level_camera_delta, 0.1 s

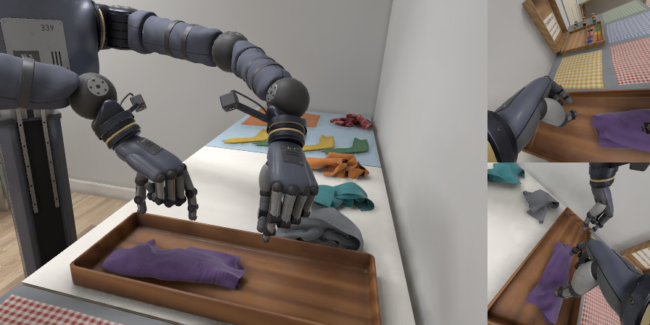R -123 295 557, 5 100 -2, 96 -5 -26, 55, tips 15 -1 124, 15 94 125, 6 44 74, -10 40 66, -21 39 60. L 43 282 483, -22 97 -12, -21 8 98, 6, tips 15 -32 124, 16 -62 125, 6 -44 75, -10 -40 66, -22 -39 60. Base. Camera 401, 1 34 94, 100 -4 0

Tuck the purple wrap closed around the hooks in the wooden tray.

R512507516501500502507t500494500i500506500m500500501r500500500l500500500 L499500500500500500501t500500500i500500500m500500499r500500500l500500500 B500500500
